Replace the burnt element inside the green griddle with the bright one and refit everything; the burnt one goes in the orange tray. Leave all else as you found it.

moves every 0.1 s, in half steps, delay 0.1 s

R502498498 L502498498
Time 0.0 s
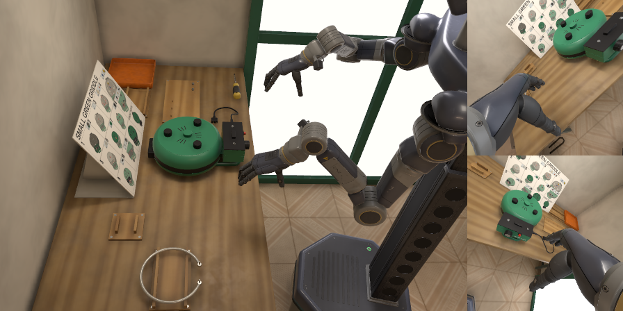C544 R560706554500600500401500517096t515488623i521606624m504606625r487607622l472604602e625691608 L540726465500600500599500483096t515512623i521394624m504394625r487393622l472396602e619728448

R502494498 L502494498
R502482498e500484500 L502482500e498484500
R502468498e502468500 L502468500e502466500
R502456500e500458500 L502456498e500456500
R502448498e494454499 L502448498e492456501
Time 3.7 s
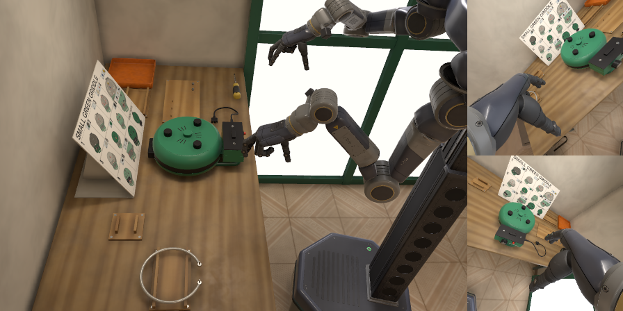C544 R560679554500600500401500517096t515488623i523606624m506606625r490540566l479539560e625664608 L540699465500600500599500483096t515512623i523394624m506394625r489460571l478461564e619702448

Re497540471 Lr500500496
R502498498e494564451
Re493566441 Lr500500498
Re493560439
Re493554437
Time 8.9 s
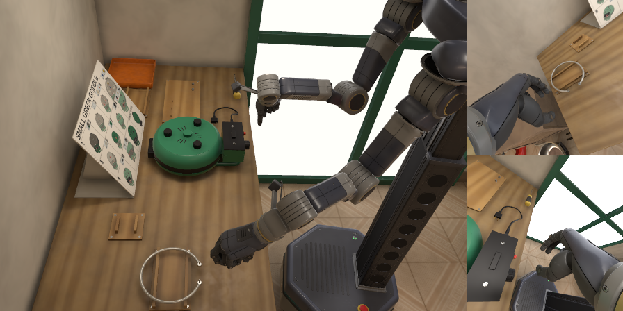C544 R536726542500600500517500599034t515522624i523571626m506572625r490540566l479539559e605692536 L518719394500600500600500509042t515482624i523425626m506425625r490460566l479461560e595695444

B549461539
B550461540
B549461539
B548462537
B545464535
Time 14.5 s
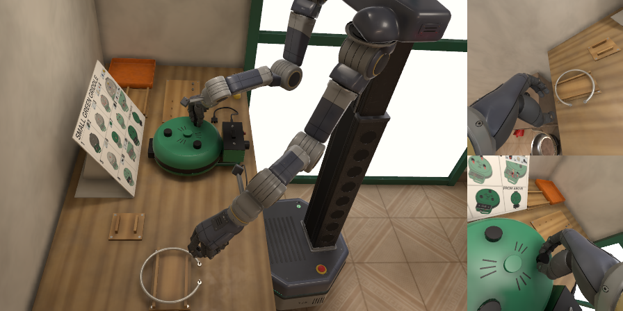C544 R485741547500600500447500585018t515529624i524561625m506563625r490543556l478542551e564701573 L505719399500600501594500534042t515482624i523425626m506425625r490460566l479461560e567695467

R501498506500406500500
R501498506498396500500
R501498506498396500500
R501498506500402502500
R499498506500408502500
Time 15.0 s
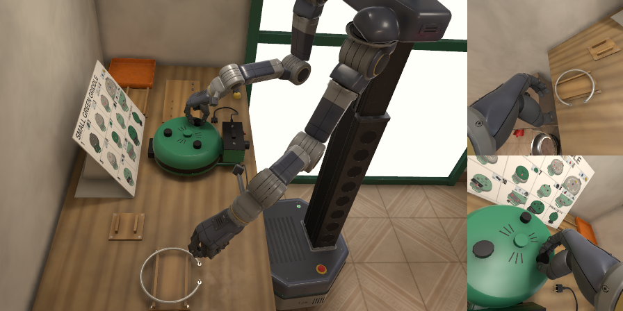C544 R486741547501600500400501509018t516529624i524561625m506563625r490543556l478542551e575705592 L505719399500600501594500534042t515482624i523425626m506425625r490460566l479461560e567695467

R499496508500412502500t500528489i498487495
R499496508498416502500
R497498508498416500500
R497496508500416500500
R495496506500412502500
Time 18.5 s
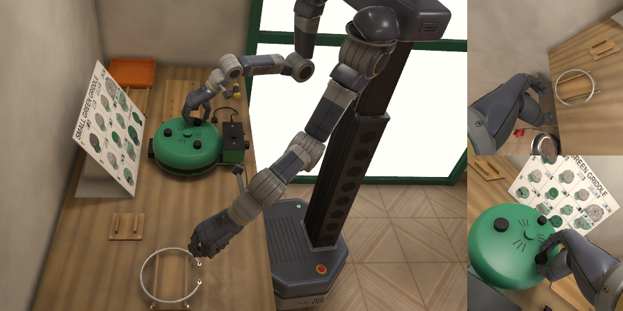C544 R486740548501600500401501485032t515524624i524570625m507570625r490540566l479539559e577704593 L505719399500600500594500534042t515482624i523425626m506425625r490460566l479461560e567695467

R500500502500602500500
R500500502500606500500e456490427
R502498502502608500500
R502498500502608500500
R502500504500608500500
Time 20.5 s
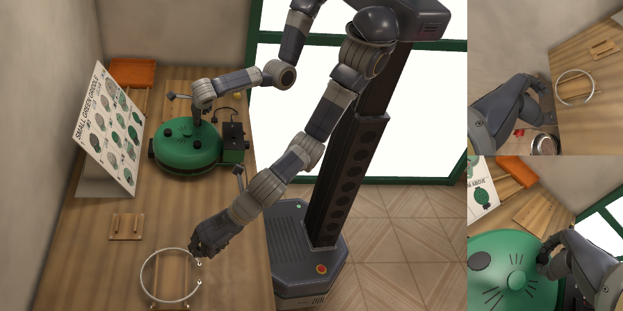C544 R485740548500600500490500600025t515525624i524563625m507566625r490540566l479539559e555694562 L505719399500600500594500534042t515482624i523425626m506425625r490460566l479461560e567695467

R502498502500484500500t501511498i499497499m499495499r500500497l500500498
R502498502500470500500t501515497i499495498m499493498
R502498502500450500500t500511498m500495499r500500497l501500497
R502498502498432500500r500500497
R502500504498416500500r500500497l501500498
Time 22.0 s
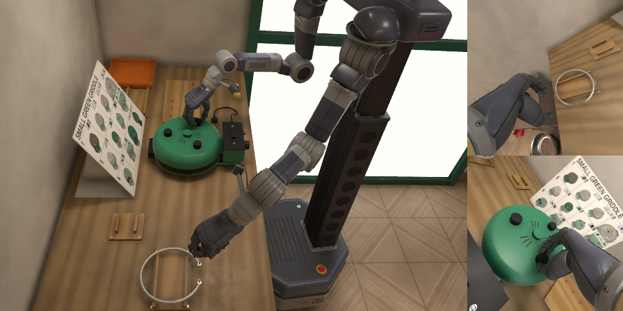C544 R486740547501600501424501435021t516528624i524562625m507564624r490542557l478541551e575704591 L505719399500600501594500534042t515482624i523425626m506425625r490460566l479461560e567695467

R495500506498410500500
R495500506498402500500
R495498506498398500500
R496498504498396500500t497515496r500501500
R494498503500396498500
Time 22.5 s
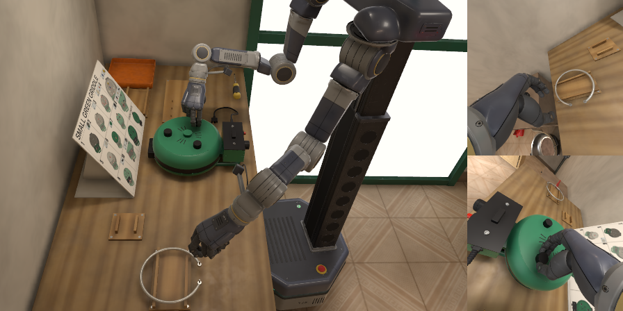C544 R486740548500600500508500400021t517528624i524563625m507564624r490543556l478541551e554701583 L505719399500600500594500534042t515482624i523425626m506425625r490460566l479461560e567695467

R494498503500396498500
R496496504498406500500
R496496504500426500500
R496498502500452500500
R496496502500478500500
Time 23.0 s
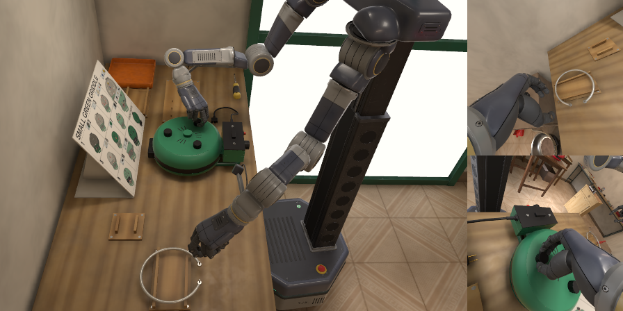C544 R486740548500600500575500434020t516529624i524564625m507565625r490543556l478541551e536692580 L505719399500600500594500534042t515482624i523425626m506425625r490460566l479461560e567695467

hold
hold
R496498502500504500500t497510497i499493498m499493498
R496498502500506500500t499504499i499497499m500497499
R496498502500516500500t500499500i500501500m500501500
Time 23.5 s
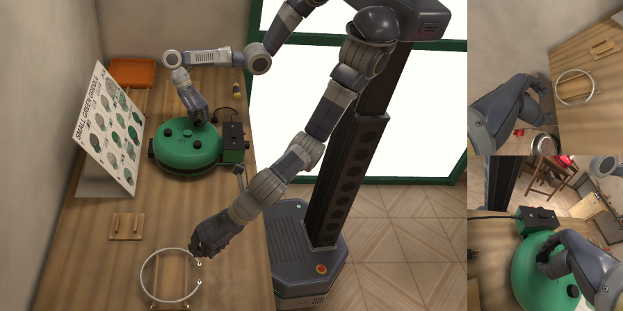C544 R486740548500600500576500434021t516529624i525564625m506566625r490543556l478541551e536692580 L505719399500600500594500534042t515482624i523425626m506425625r490460566l479461560e567695467

R496498500500528500500t500498500i500502500m500502500
R498498500500552500500t500496500i500503500m500503500
R500498502500576498500
R502498504500592498500t500498500m500501500
R504498502500602500500
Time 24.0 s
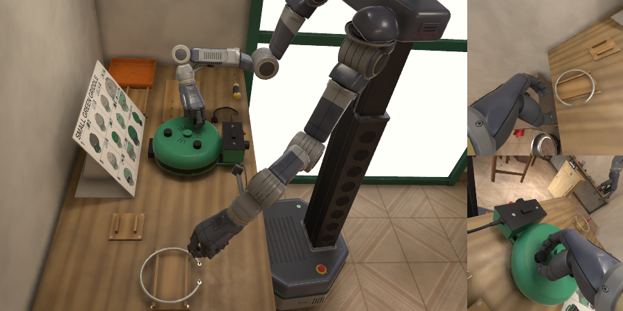C544 R485740548500600501537501407029t516525624i525569626m507569625r490543556l478541551e543696581 L505719399500600500594500534042t515482624i523425626m506425625r490460566l479461560e567695467

R504498502500606502500i499500500
R504498502500606502500i499501500r500500503l500499504
R502500502500600500500t499499501m500501500r500498506l500499503
R502500502498594500500i500501500r500499504l501497504
R500500502498590500500r500497504l501499504
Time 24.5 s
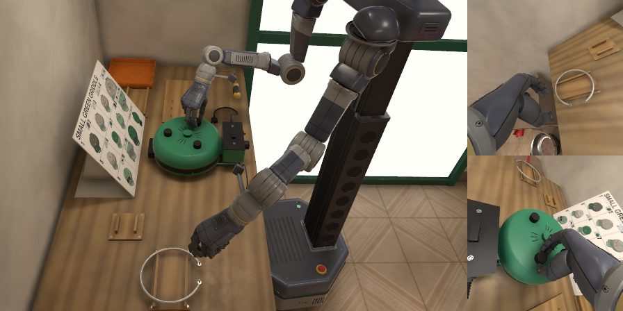C544 R485740548501600500436501423030t515524625i524569626m507570625r490542561l478540555e572704589 L505719399500600501594500534042t515482624i523425626m506425625r490460566l479461560e567695467

R500500500500586500500r500498504l500499504
R502500500500584502500
R502498500500584502500r500500502l500500502
R502498500500586500500
R500500500500592500500r500501501
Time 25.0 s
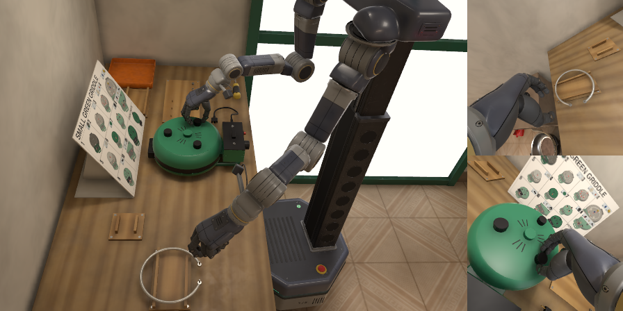C544 R485740548500600500401500485031t515524625i524569626m507570625r490540565l478539559e577704593 L505719399500600500594500534042t515482624i523425626m506425625r490460566l479461560e567695467

R500500502500600500500
R500500502500606500500e454492430
R502500502500608500500
R502498502500608500500
R502498502500608498500
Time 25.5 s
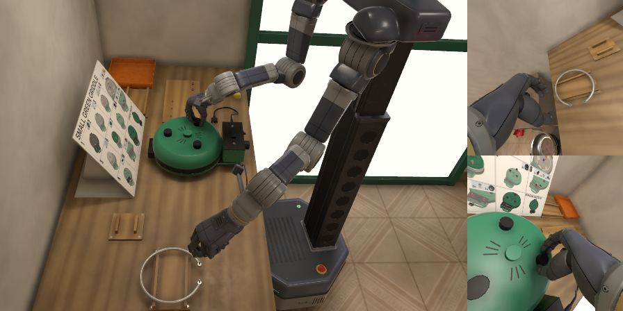C544 R485740548499600500440500580031t515524625i524570626m507570625r490540566l478539560e563701575 L505719399500600500594500534042t515482624i523425626m506425625r490460566l479461560e567695467

R502500502500594498500
R502498504500572498500
R504498504500544498500
R504498502500518500500
hold
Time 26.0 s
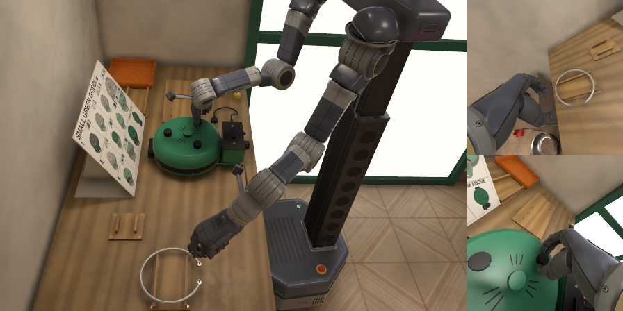C544 R485740548500600500494500600031t515524625i524570626m507570625r490540566l478539560e554694562 L505719399500600500594500534042t515482624i523425626m506425625r490460566l479461560e567695467

R502500502
Rt500503500i500499500m500499500
Rt500507500i500494500m500495500
hold
R502500502498498500500t500501499i500494500m500495500
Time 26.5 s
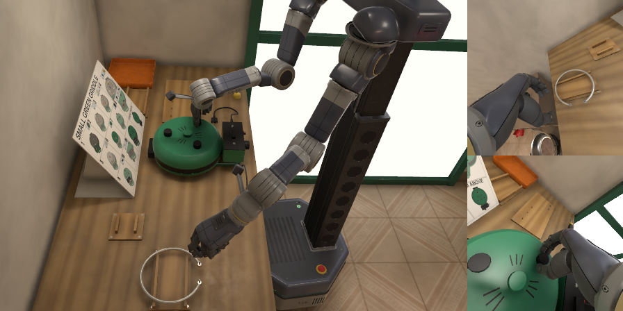C544 R485740548500600500493500600024t515527625i524565626m507566625r490540566l478539560e554694562 L505719399500600501594500534042t515482624i523425626m506425625r490460566l479461560e567695467

Ri500494500m500499500
R502500504500498500500t500503499i500498500
R502498502500496500500t501511498i499498499m500497499r500500499l501500499
R502498502500494500500t501516497i499496498m500495498r500500497l501500497
R502500502500492500500t501514497
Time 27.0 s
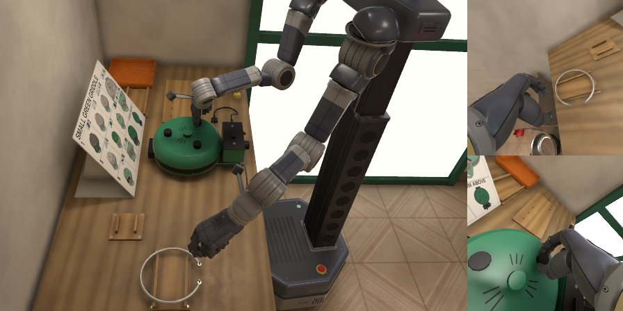C544 R485740548500600500490500599021t515528625i524563626m507565625r490540565l479539558e554695563 L505719399500600500594500534042t515482624i523425626m506425625r490460566l479461560e567695467

R502498504500484500500t501514496i499494498m499494498r500500497l501500497
R502498504500470500500r500500497l501500497
R502500504500450500500t500513496
R502498504500432502500t500515496r500500497l500500498
R502498504500416502500t500517495i499494498m500494497l500500498
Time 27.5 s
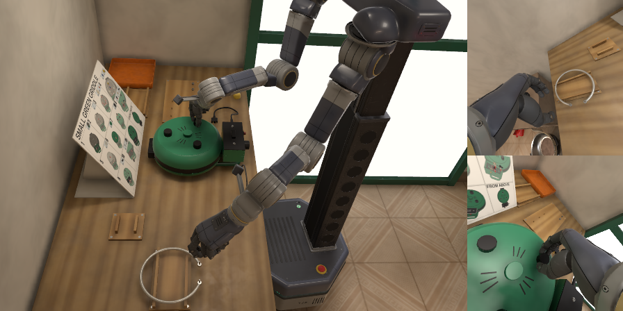C544 R485740548500600500460500592020t516528624i524562625m506564625r490540561l480539555e558698568 L505719399500600501594500534042t515482624i523425626m506425625r490460566l479461560e567695467

R501498506500402500500t500519494i499493498m500493497r500501497
R501498506500396500500l500501498
R499498506500396500500m500494498
R499498508500398502500t499519495r499501499l500501499
R499498508500404502500
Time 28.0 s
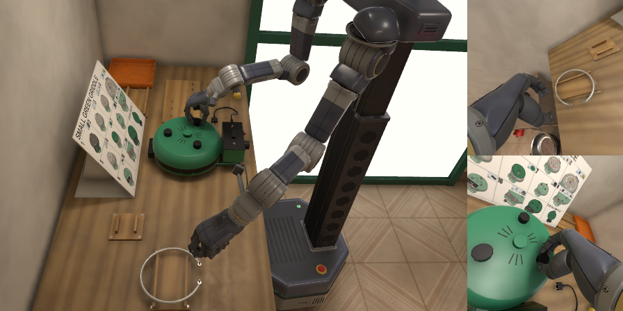C544 R486740547501600500401501513020t516528625i524562625m506564625r490541557l479540552e574704590 L505719399500600501594500534042t515482624i523425626m506425625r490460566l479461560e567695467

R497498508500410502500
R497498508498414502500t498519494r500501499l500501499
R495498507498416502500
R495498507500414502500
R493498507500414502500
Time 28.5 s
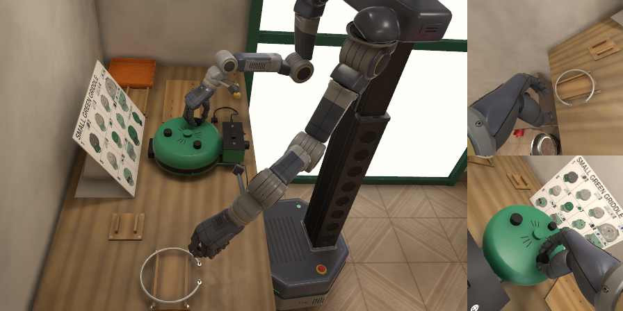C544 R486740547501600501419501441020t516529625i524562625m506564625r490542556l478541551e576705592 L505719399500600501594500534042t515482624i523425626m506425625r490460566l479461560e567695467

R493498507498410502500
R493498505498402502500e422488457
R491498505498398502500t496518494r500501500l500501500
R492498503498396500500
R492498501500394500500
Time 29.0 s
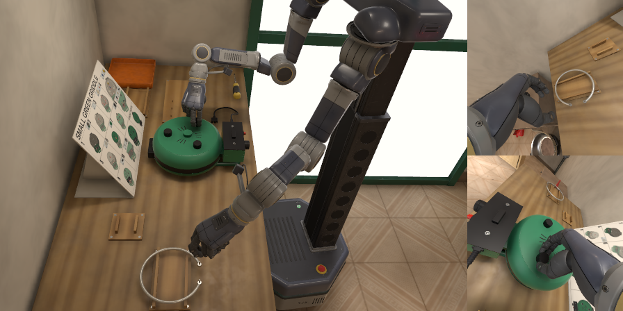C544 R486740548501600501497501400020t516529624i524563625m506564625r490543556l478542551e559702583 L505719399500600500594500534042t515482624i523425626m506425625r490460566l479461560e567695467

R492498501500394502500
R494496501498406502500
R494496499498426500500
R494496499498452500500
R494496499498478502500
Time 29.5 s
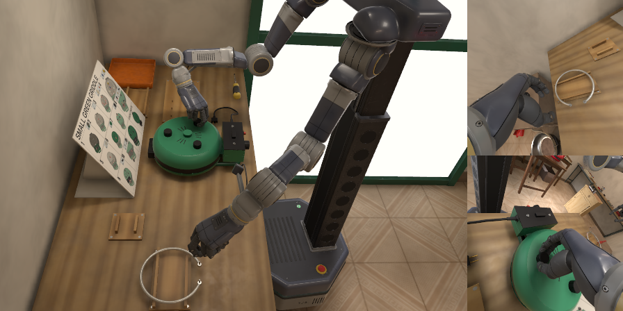C544 R486740548501600500575499433020t515530624i524564626m506566625r490543556l478542551e536692580 L505719399500600500594500534042t515482624i523425626m506425625r490460566l479461560e567695467

R496498498500494502500t496516495i498490497m500491496
hold
hold
R494496497500502502500t499509498i499495499m500495499
R494496497500506502500t500501500i500499500m500499500
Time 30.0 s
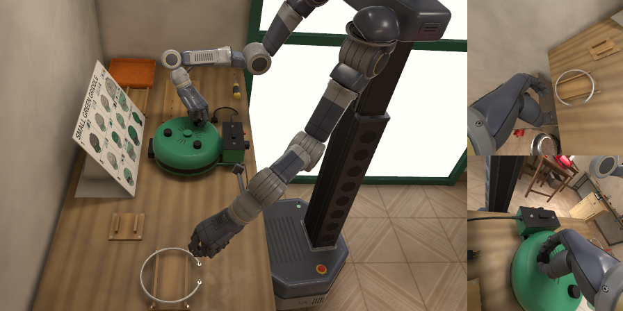C544 R486740548501600501576500435020t514530624i524563626m507566625r490543556l478542551e535691580 L505719399500600500594500534042t515482624i523425626m506425625r490460566l479461560e567695467

R494496497498514502500t501499500i500502500m500501500
R496498498498528502500t500497500i500503500m499502500
R498498498500552502500t499496500i499503500m499503500
R500498500500574500500i499502500m500503500
R502498502500592500500i499502500m500501500
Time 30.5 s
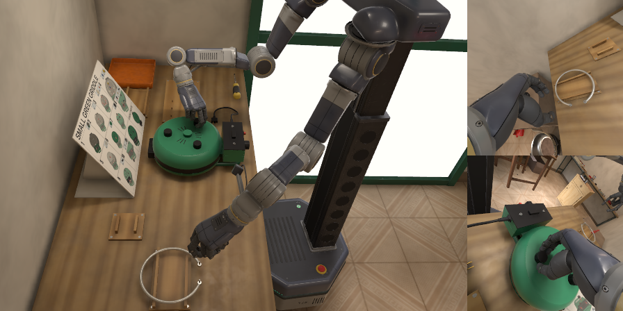C544 R485740548500600500546500411029t515526624i524568626m506570626r490543556l478542551e543696581 L505719399500600500594500534042t515482624i523425626m506425625r490460566l479461560e567695466

R504500502500602500500i500501499
R504500504500606500500t500499500i500502500r500500503l500499501
R502500502500606502500i500501500r500498506l501497503
R502500502500600502500r500499503l501498506
R502498502500596500500r500498505l500499504
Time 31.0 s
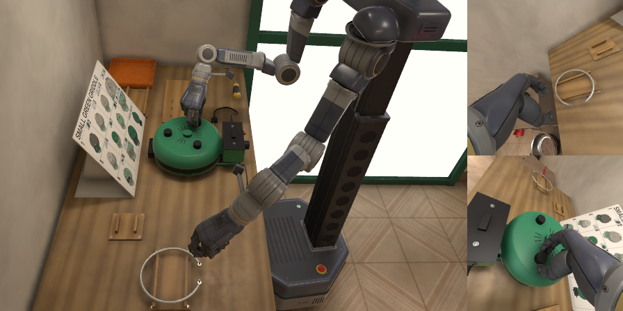C544 R485740548500600501451501413031t514525624i524570626m506570626r490542561l479540554e568704587 L505719399500600501594500534042t515482624i523425626m506425625r490460566l479461560e567695467

R502498500498590500500t501499500r500499505l500500502
R500500500498584502500l500500502
R502500500500582500500
R502500500500584500500
R502500500500586500500l500500502
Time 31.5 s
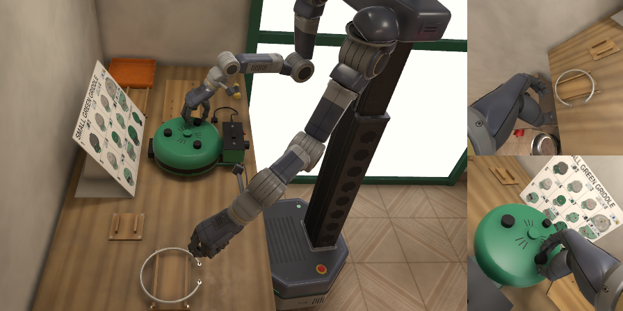C544 R485740548501600500405501469032t515524624i524570626m506570626r490541566l478540558e577705593 L505719399500600500594500534042t515482624i523425626m506425625r490460566l479461560e567695467

R500500500500592500500
R500500502500602500500
R500500502500608500500l501500501e454490428
R502498502500608500500
R502498500500608498500t500501500
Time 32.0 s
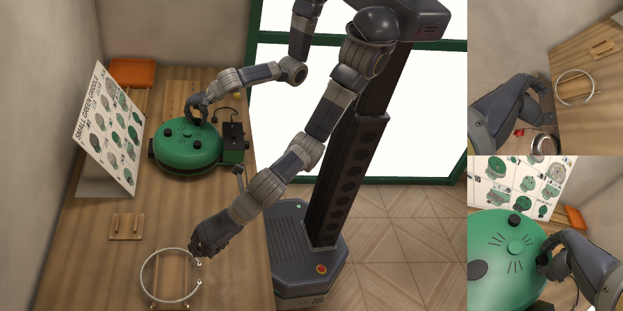C544 R485740548499600499425500566032t515523625i524570626m506570626r490541566l479540560e567703579 L505719399500600500594500534042t515482624i523425626m506425625r490460566l479461560e567695467

R502500504500608498500
R504500502500594498500
R504498502500572498500
R502498504500544498500
R502498504500518500500
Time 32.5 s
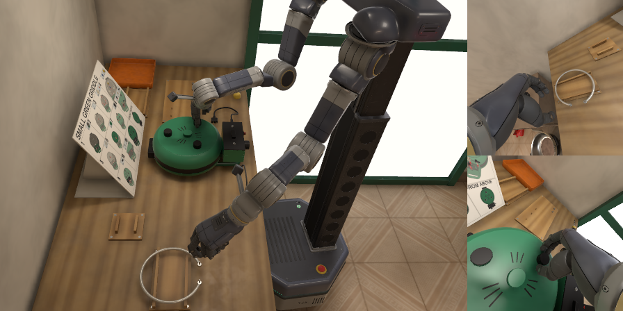C544 R485740548500600500492500600031t515524625i524570626m506570626r490541566l479540560e554694562 L505719399500600500594500534042t515482624i523425626m506425625r490460566l479461560e567695467

hold
hold
Rt500501500i500497500m500498500
Rt500505500i500493500m500494500
R502500502500498500500t500505500
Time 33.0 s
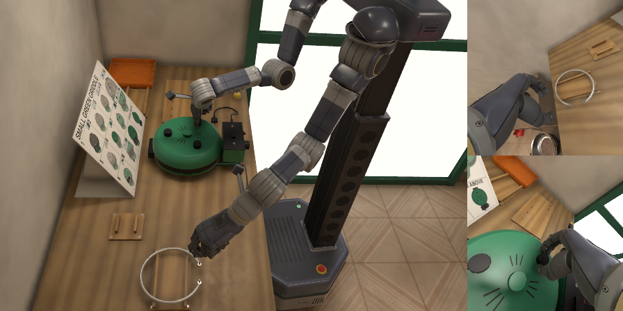C544 R485740548500600500494500600029t515524625i524569626m506569626r490541566l479540560e554694562 L505719399500600500594500534042t515482624i523425626m506425625r490460566l479461560e567695467

Rt500505500i500493500m500494500
R502500502500498500500t500500499i500493499m500499499
R502500502500496500500i500493499
Rt500506499i499497499m500496498
R502498500498494500500t501513497i499496498m500493498r500500498l500500498
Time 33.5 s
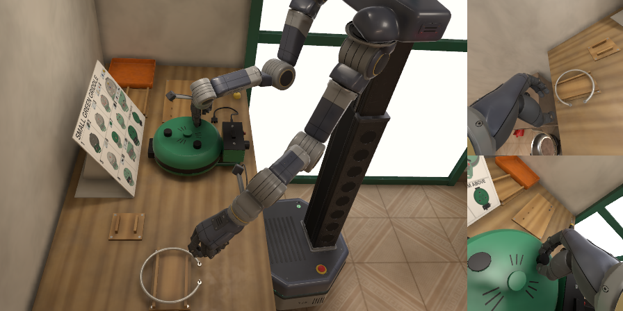C544 R485740548500600500491500600022t515526624i524560626m506564625r490541566l479540560e554694562 L505719399500600500594500534042t515482624i523425626m506425625r490460566l479461560e567695467

R502498500498490500500t501516497i498495498m500492498r500500497
R502498502500478500500t501514497i499493498l501500497
R502498502500462500500t500513497r500500497
R502498502500442500500r500500497l501500498
R502498502500424500500l500500498
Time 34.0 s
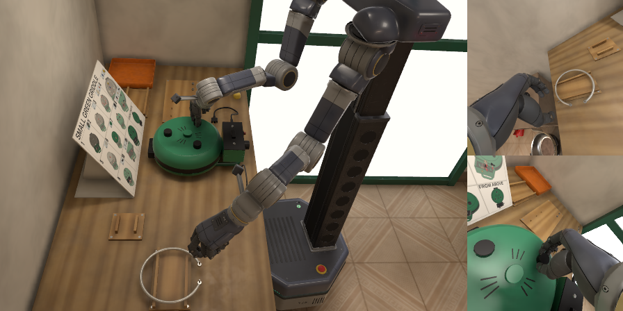C544 R485740548500600500461500592020t516528625i524561626m506564626r490541561l479540556e559698569 L505719399500600501594500534042t515482624i523425626m506425625r490460566l479461560e567695467

R502498504500410502500r500500497l500500498
R502500504498402500500
R502500504500398500500t500516496r500501497l500500498
R502498504500396500500t500518495i498492497m500492497l500501498
R501498506500402500500t500519494l500501498
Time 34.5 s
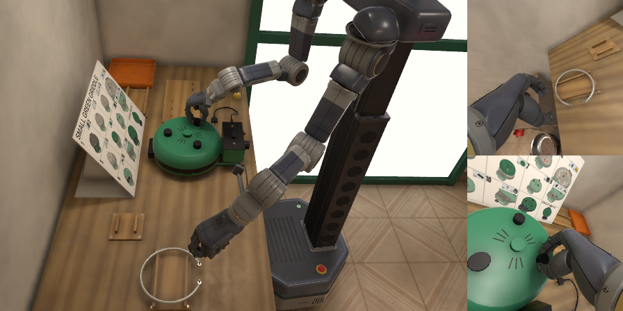C544 R485740547501600500403501523019t516528625i524561626m506563626r491541558l479540553e572704589 L505719399500600501594500534042t515482624i523425626m506425625r490460566l479461560e567695467

R499500506498408502500r499501498
R499498506498412502500t499519494i498491497l500501499
R499498508500416502500r499501499l500501499
R497498508500416500500
R495498507498416500500
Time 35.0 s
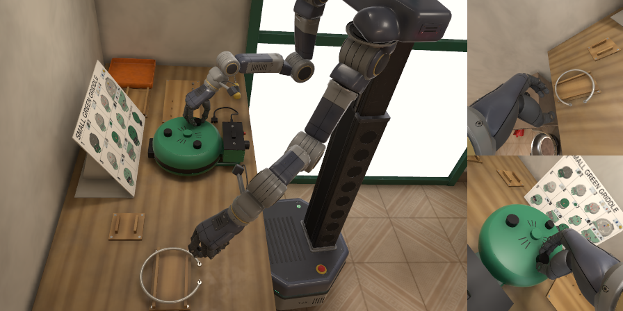C544 R486740547500600501414501449019t517528624i524561625m507563626r490542556l478542551e577705593 L505719399500600501594500534042t515482624i523425626m506425625r490460566l479461560e567695467

R495498507498414500500
R495498507498408500500
R495498506498402500500e414484456
R493498505500398500500t497518494r500501500
R493498505500396500500
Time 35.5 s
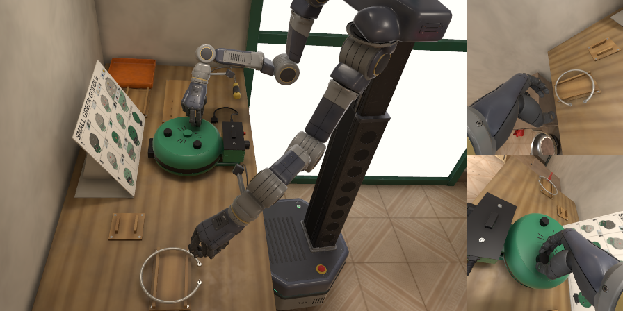C544 R486740547500600501485501401019t517528624i524561626m507563626r490542556l478542551e563703585 L505719399500600500594500534042t515482624i523425626m506425625r490460566l479461560e567695467

R494498503498396500500
R494498503498396498500
R494496503500412498500
R494496503500436500500
R494496501500464500500
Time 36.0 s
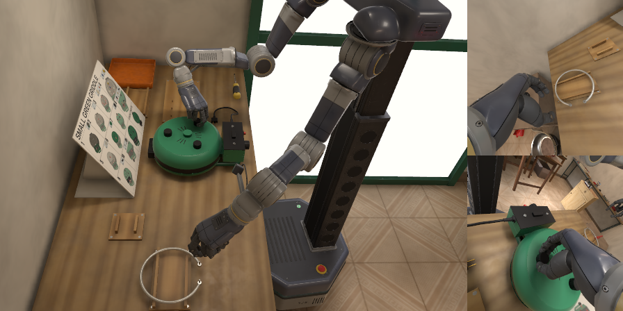C544 R486740548500600500569500428019t517529624i524562626m507564626r490543556l478542551e539694580 L505719399500600500594500534042t515482624i523425626m506425625r490460566l479461560e567695467

Rt496516495m499490496
R494496501500498502500
hold
Rt497514496i498491497m500492497
R494498499500504500500t499506499i499496499m500496499
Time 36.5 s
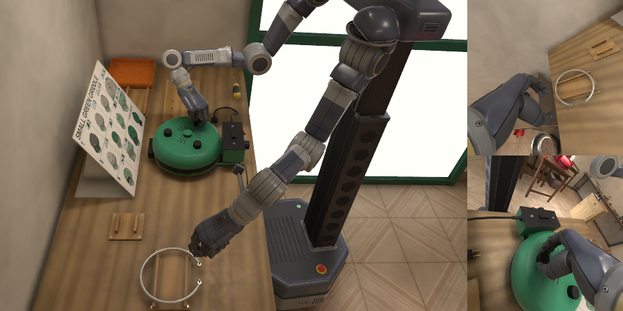C544 R486740548500600500577500436019t516529624i524562626m506564626r490543556l478542551e535691580 L505719399500600500594500534042t515482624i523425626m506425625r490460566l479461560e567695467

R494498499500506500500t500499500i500501500m500501500
R494496499500514502500t500498500i500502500m500502500
R496498500500524500500t500497500i500503500m500503500
R500498502500546500500t500496500i499502500m500503500
R500498502500572500500t499496500i499505499m500504499r500498503l500499501
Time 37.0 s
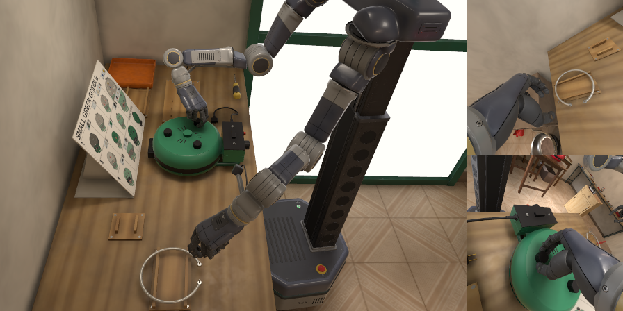C544 R485740548500600500567500426026t516526624i525567626m507567626r490543556l478542551e537692580 L505719399500600500594500534042t515482624i523425626m506425625r490460566l479461560e567695467

R504498502500590500500t499498500i499504499r500497504l501498505
R504498502500600500500i499503499m500501499r500498506l500499504
R504500502500606500500i500501500l500499503
R502500502500606500500i500499500l500500502
R502498502500602500500r500500502
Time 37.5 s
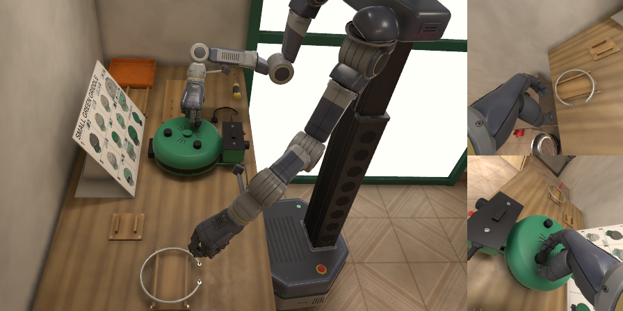C544 R485740548500600501481501402032t516524624i524571625m507570625r490540562l478540556e558702583 L505719399500600500594500534042t515482624i523425626m506425625r490460566l479461560e567695467

R500498502500596500500r500500502l501500502
R500500500500590502500r500500502
R502500500498586502500r500500502l500500502
R502498500498584500500r500500502
R502498500500584500500l500500501
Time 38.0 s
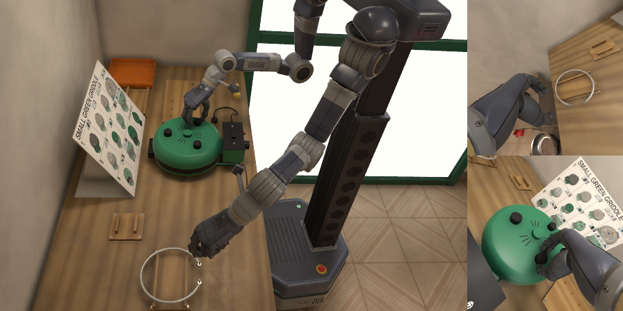C544 R485740548500600500412500452032t516524624i524570625m507570625r490540565l478540559e576704592 L505719399500600500594500534042t515482624i523425626m506425625r490460566l479461560e567695467

R502500500500586500500
R500500502500590500500l501499501
R500500502500598500500
R500498502500606500500e455492432
R500498502500608500500
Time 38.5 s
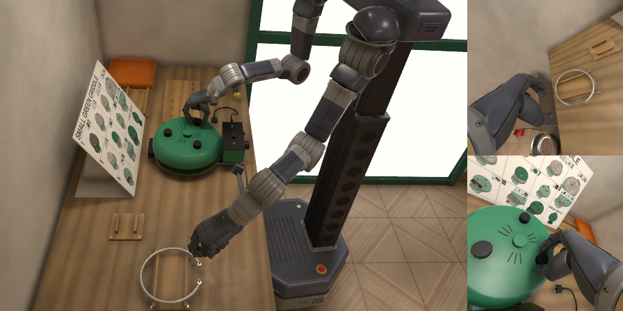C544 R485740548500600500407500537032t515524624i524570625m507570625r490540566l479539560e572704589 L505719399500600500594500534042t515482624i523425626m506425625r490460566l479461560e567695467

R502500500500608500500
R502500504500608498500
R502498504500598498500
R502498502500576498500
R504498502500550500500
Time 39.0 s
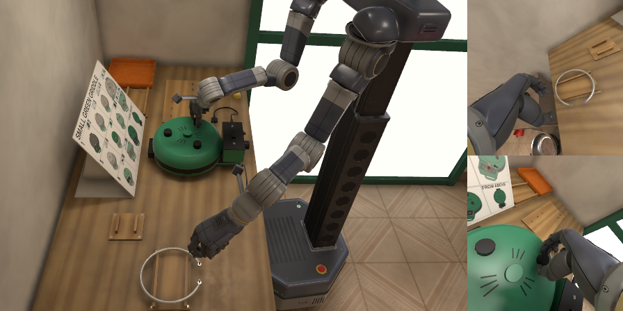C544 R485740548500600500483500599032t515523624i524570625m507570625r490540566l479539560e556695564 L505719399500600500594500534042t515482624i523425626m506425625r490460566l479461560e567695467

R504498502500522500500
hold
R502500504500500500500
hold
Rt500505500i500495500m500495500
hold
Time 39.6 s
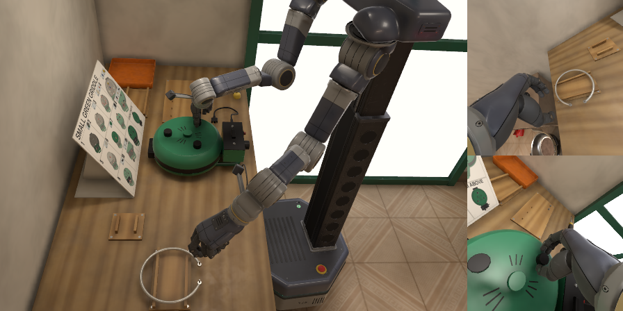C544 R485740548500600500493500600032t515524624i524570625m507570625r490540566l479539560e554694562 L505719399500600500594500534042t515482624i523425626m506425625r490460566l479461560e567695467

R502500502500498500500i500495500m500495500
Rt500499500i500495500m500495500
R502498502500498500500i500495500m499500500
R502498502500496500500i500495500
R502500502498494500500t500503499i500499499m500498499
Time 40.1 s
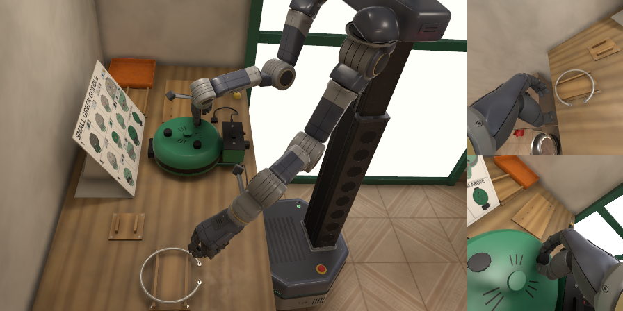C544 R485740548500600500492500600024t515525624i524562626m506565626r490540566l479539560e554694562 L505719399500600500594500534042t515482624i523425626m506425625r490460566l479461560e567695467

R502500500498494500500t500508499i499497499m500495499r500500498l500501498
R502498500500486500500t500509499m500495499r500500497l501500497
R502498502500472500500i499496499r500500497l501500497
R502500502500454500500t500509498i499494498m500494498r500500497l501500497
R502500502500436500500t500511497r500500497
